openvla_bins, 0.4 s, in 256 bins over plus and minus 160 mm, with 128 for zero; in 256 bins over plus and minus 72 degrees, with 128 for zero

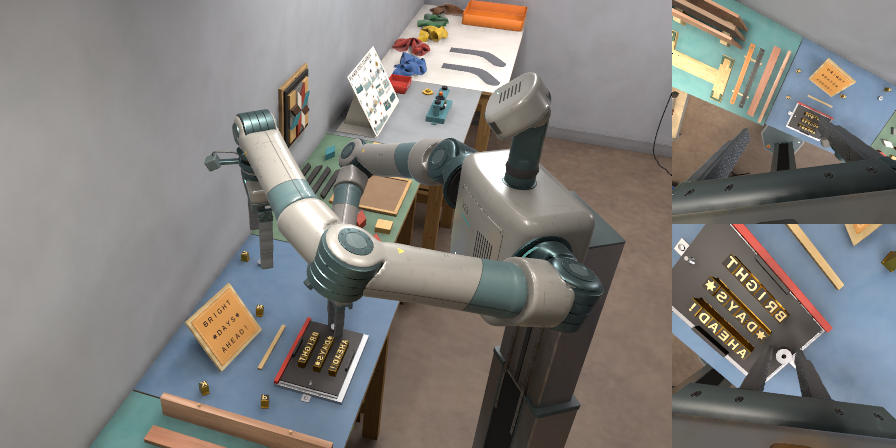R -2 297 1887, -3 82 57, -34 -54 77, 41. L -156 39 1362, -3 82 57, -26 -56 79, 128. Base. Camera 1359, 3 -82 -57

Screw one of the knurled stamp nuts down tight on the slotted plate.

128 128 128 129 92 103 2 128 128 128 128 128 128 255 128 128 128
